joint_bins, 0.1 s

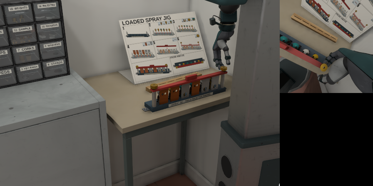R joints 16 69 114 -2 -20, 364 -85 123, -60 -4 -80, 80 5 -60, 39, tips 15 20 125, 24 75 125, 6 74 126. Torso joints 942. Base. Camera -722 516 551, 89 -20 -42, -23 -97 -2

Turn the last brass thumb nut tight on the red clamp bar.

131 128 130 125 168 64 128 128 128 128 128 128 128 128 128 128 128 128 128
